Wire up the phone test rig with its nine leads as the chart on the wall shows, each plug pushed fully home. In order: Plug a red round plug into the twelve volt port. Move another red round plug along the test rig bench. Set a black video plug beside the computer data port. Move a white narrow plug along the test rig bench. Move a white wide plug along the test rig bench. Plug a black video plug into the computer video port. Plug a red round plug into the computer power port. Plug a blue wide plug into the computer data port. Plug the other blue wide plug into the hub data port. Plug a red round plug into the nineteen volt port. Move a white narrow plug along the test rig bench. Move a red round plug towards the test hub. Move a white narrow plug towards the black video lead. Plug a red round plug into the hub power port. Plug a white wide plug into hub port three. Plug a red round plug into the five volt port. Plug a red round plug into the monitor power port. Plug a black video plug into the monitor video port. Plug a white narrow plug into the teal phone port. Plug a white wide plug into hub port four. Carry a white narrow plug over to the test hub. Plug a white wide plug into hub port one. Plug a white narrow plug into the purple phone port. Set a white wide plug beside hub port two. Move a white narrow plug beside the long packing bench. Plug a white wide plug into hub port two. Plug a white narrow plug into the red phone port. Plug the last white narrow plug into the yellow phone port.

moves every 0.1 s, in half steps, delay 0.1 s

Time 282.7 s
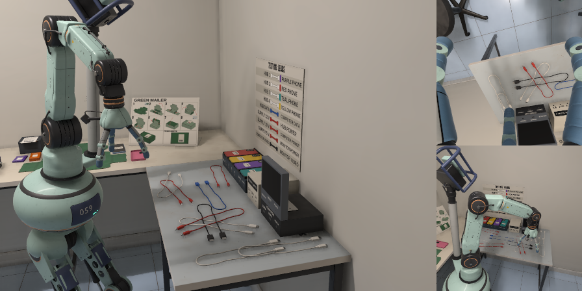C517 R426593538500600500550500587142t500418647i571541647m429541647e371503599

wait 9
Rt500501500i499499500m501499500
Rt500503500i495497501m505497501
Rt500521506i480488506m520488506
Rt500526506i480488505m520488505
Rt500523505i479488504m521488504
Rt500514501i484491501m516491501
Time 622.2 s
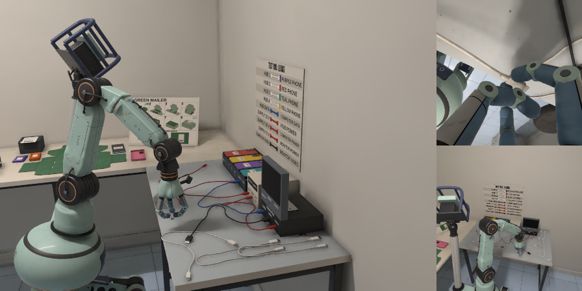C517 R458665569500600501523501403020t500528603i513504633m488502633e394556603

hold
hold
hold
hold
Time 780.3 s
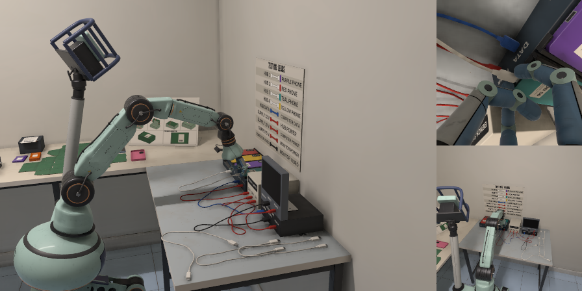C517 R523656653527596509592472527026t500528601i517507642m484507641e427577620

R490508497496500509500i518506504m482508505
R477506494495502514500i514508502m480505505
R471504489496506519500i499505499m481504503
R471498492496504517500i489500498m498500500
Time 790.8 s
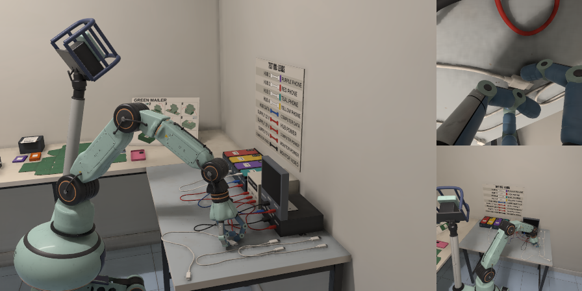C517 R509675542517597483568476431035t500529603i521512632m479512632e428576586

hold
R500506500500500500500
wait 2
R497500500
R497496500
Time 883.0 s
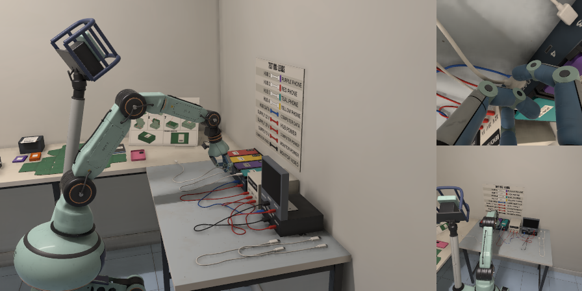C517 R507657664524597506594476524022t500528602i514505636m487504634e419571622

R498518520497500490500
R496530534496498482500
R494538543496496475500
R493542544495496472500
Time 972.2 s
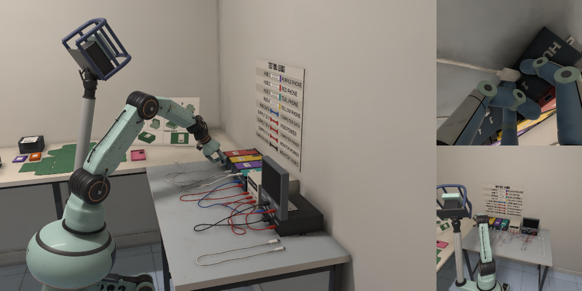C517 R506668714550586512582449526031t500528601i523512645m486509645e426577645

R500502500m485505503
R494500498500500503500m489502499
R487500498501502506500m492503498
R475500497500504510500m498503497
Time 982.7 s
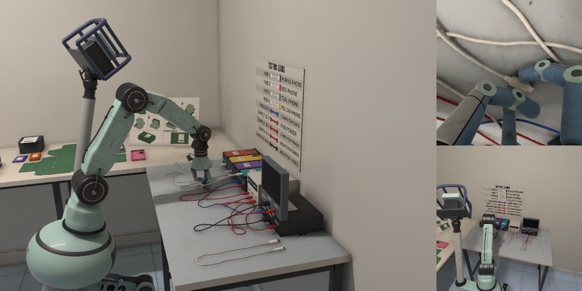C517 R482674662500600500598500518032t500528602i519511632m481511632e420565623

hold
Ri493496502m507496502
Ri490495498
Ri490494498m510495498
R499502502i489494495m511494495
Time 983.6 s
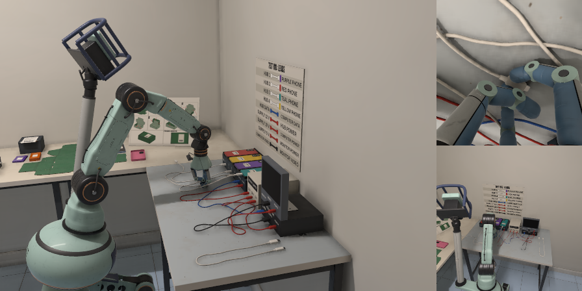C517 R482674662500600500598500518019t500528602i512503632m488503632e420565623

hold
hold
R501492498
R501482498
R500470500
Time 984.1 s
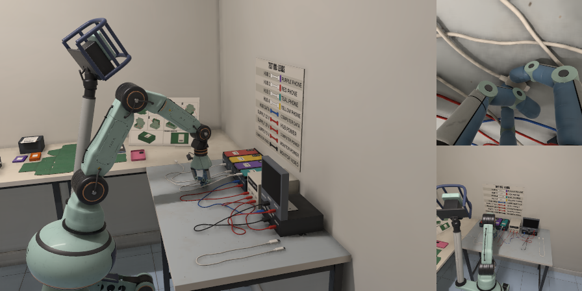C517 R482672662500600500598501518019t500528602i512503633m488503632e420565623

R500464500
R500468500
R500478500
R500490500
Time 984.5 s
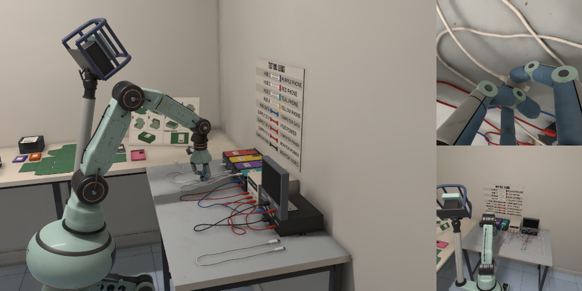C517 R482666662500600500598500518019t500528602i512503633m488503632e417563621

hold
hold
R502482501
R507464500
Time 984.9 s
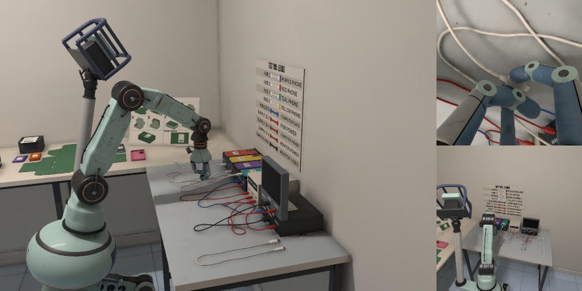C517 R482664662500600500598500518019t500528602i512503633m488503632e417563621

R528452495500498500500
R554452489499496502500
R574460486499496502500
R581468486500494500500
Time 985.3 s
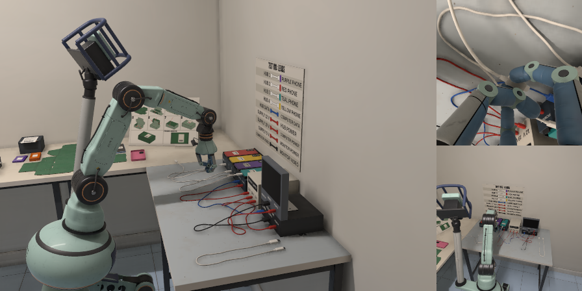C517 R492654660499600499598501521019t500528602i512503633m488503632e420565622

R582474485501494498500
R579476485501494498500
R560484488
R540488492
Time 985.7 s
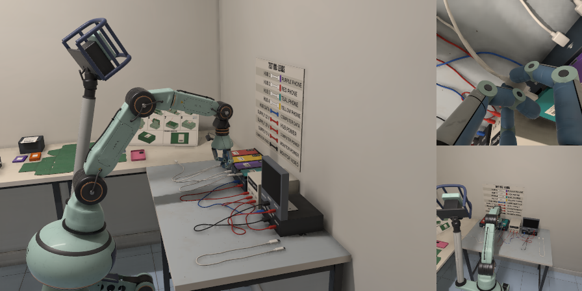C517 R508649657499600500597501524019t500528602i512503633m488503632e430572624

R520494497
hold
hold
hold
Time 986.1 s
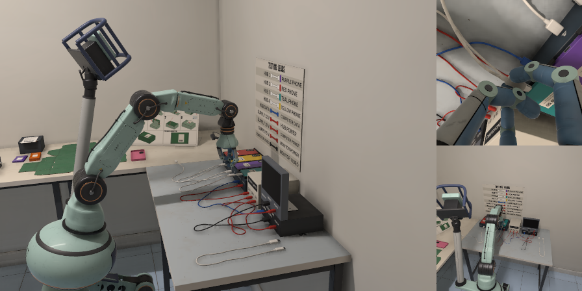C517 R511648657500600500597500524019t500528602i512503633m488503632e432573624

R497504510498500499500
R496512527496502499500
R493520544493504500500
R491528557490506497500
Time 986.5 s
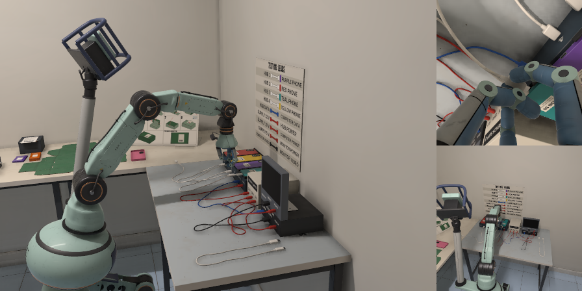C517 R510651662500600497597501523019t500528602i512503633m488503632e433574627

R493532559488506496500
R495534555490506497500
R503530537493504500500
R508522516496502499500
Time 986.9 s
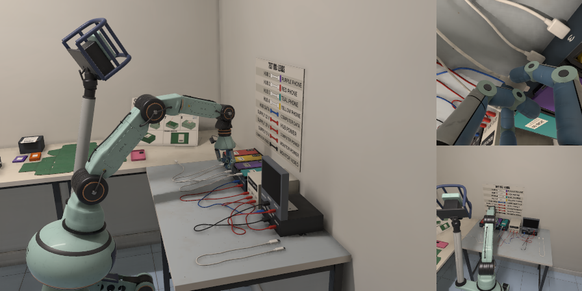C517 R509657673501599489598501519019t500528602i512503633m488503632e436580635

R507512505
hold
hold
hold
R503500500506500502500
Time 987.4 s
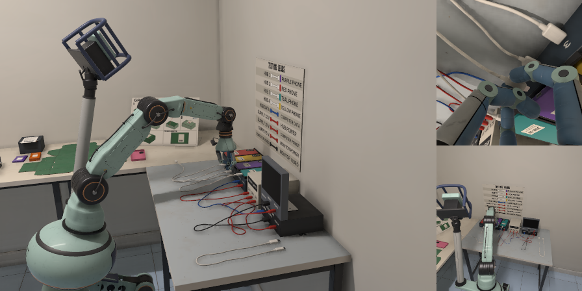C517 R510659673501599488598501518019t500528602i512503633m488503632e437581635

R506498499510500503500
R506498499519498504500
R506498499525496506500
R508496496528496505500
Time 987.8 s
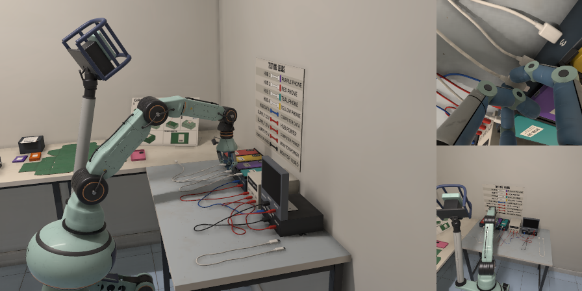C517 R511659674499600499598501520019t500528602i512503633m488503632e437580632

R508496499525496506500
R506496499521498505500
R504498501515498503500
R503500500
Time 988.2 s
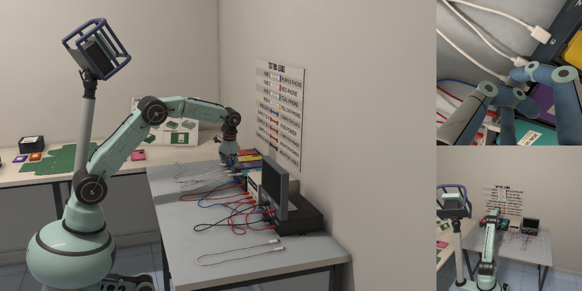C517 R512658674495599516598501522019t500528602i512503633m488503632e438579628

R504502501502500501500
hold
hold
hold
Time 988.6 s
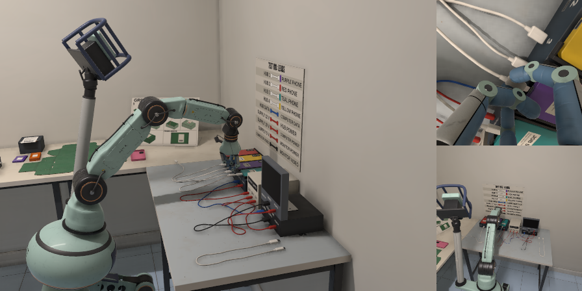C517 R513658674494598518597502523019t500528602i512503633m488503632e439580628

R502500501
R504500501499502502500
R508500503
R510500503501500498500
R509500501508500496500
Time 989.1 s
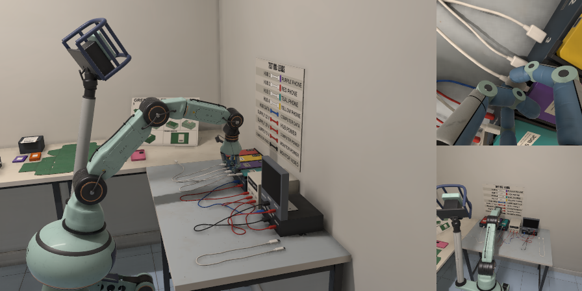C517 R514658674494598517598502522019t500528602i512503633m488503632e440581629

R507500500515500493500
R508500499523500495500
R510500500528502495500
R510500500513502492500
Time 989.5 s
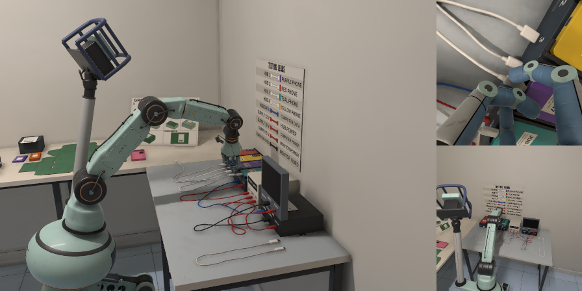C517 R515658675497595530598496522018t500528602i512501632m489500631e438578625

R509502501494502488500
R508502503479500488500
R508500503469500488500
R508500503465500487500i489503495
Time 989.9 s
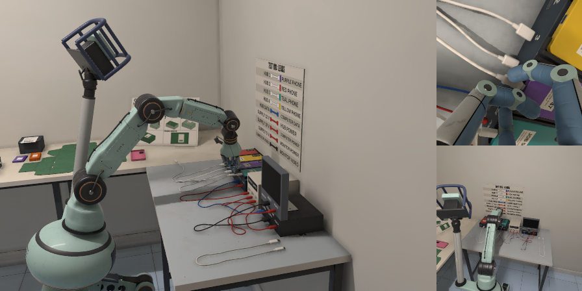C517 R516658675505597523597490522018t500528602i512500632m489499631e436577627

R508502503468500487500
R509502501487498491500t500500498
R509502501507498493500
R510500500522500496500
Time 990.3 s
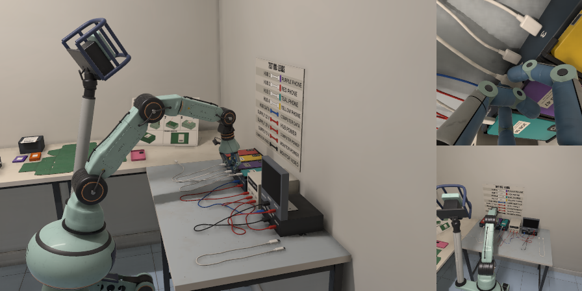C517 R516659675512599509596486524018t500528601i512500631m489498631e434576629

R510500500526500499500
R511500498517500500500
hold
hold
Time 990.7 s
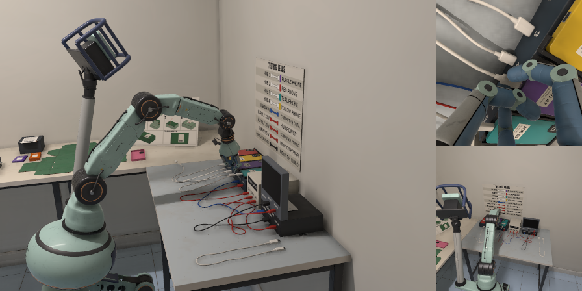C517 R517658675513597522596482522018t500528600i512499631m489497630e433575626

hold
hold
hold
R509500501
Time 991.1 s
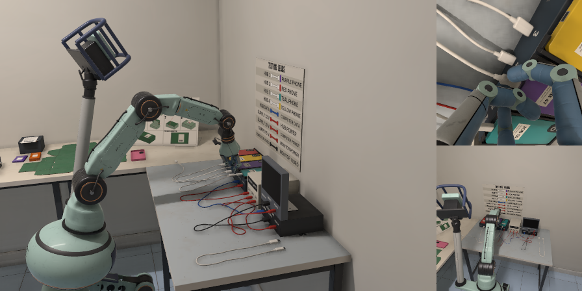C517 R517658675513597522596482522018t500528600i512499631m489497630e433575626

hold
R507498500
R508500499
hold
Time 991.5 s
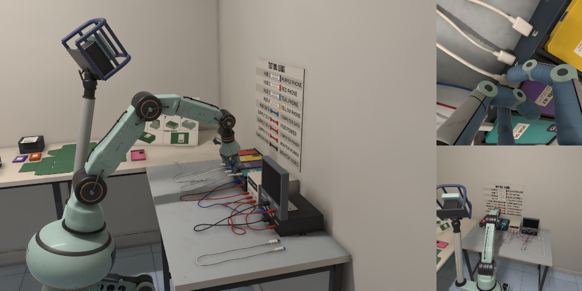C517 R517658675513597522596482522018t500528600i512499631m489497630e433575626

R508502499
hold
R508504499
hold
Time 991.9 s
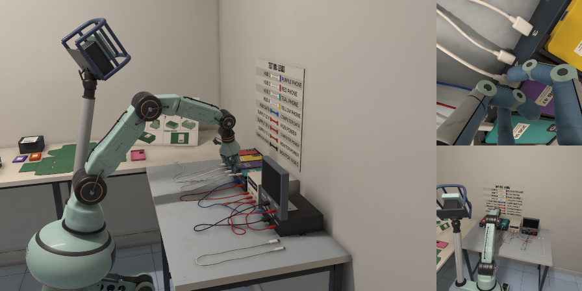C517 R517658675513597522596482522018t500528600i512499631m489497630e434575626

R509504501
hold
R508504503
hold
hold
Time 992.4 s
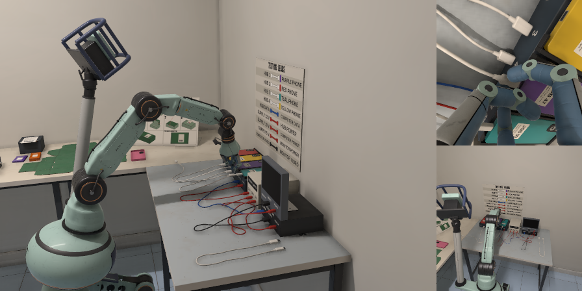C517 R517658676513597522596482522019t500528600i512499631m489497630e434575626

R508502503
R509502501
R510502500
hold
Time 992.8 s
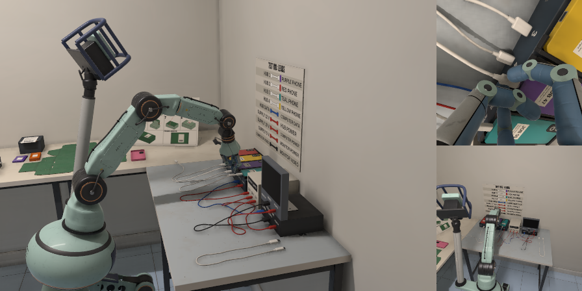C517 R517658676513597522596482522019t500528600i512499631m489496630e434575626

hold
hold
R500502497
R492502494
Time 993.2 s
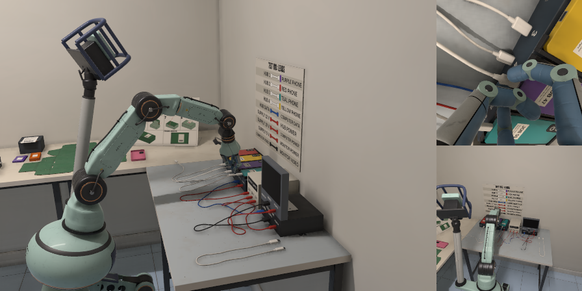C517 R517658675514597522596482522018t500528600i512500631m489497630e433575626

R491502496
R497502498500500500500
hold
hold
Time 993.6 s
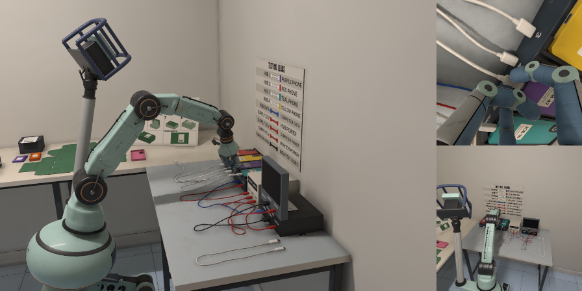C517 R516659675514597522596481522019t500528600i512503633m489501632e432574626

Rt500500502i507504502m492504504
Ri513509507m486510508
Ri513512508m488513508
Ri508508506m489516507
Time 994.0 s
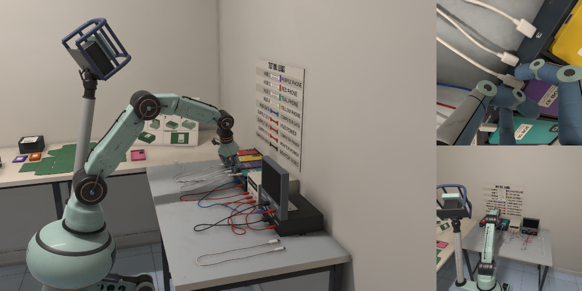C517 R515658675514597522596482522030t500528602i522511638m484504636e432573626

Rt500500498i502502503m489519506
Ri498497501m490520506
Ri497497500m490520505
Rm490520505
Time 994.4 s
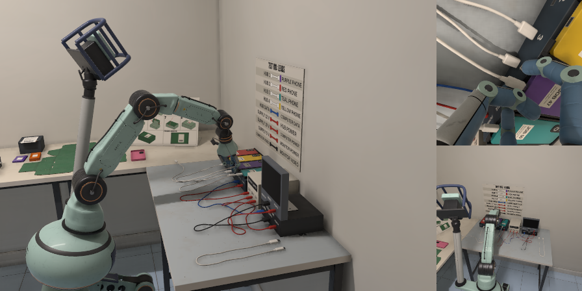C517 R514658675514597522596482521033t500528600i523512641m483508638e432573626

Ri498499500m489520505
Rt500500501i499499500m489519505
Rm488519505
Rt500500502m488518505
R511500498m487518505
R507498497497496500500m487517505
R501498496490496500500m487517505
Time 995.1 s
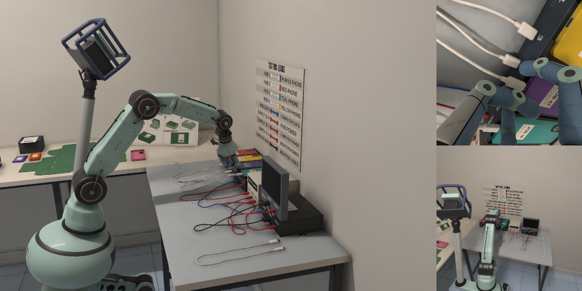C517 R514658675514597522596482521033t500528602i521510641m481509640e431573626

R495494494480496501500m486516504
R487490494476496500500m487513503
R486492495480498501500m494506501
R490494497487498501500m502495498
